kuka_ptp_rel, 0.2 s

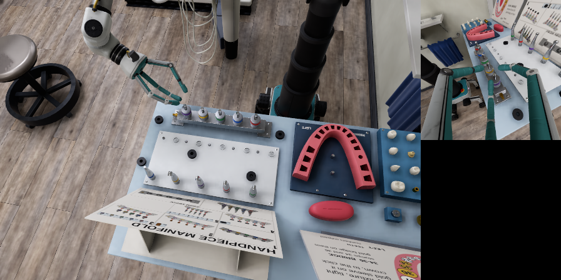R joints -3 84 -21 85 152 -68 25, 414 -417 114, 23 85 -48, 65 -50 -57, 40, tips 0 -26 199, 24 14 200, -22 13 199. Torso joints 491. Base. Camera 905 -146 868, -42 -17 -89, -22 97 -8

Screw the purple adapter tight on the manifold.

PTP_REL {A1 -1.86, A2 4.56, A3 0.64, A4 5.62, A5 -2.23, A6 5.33, A7 -18.23}
GRIP(39.6)
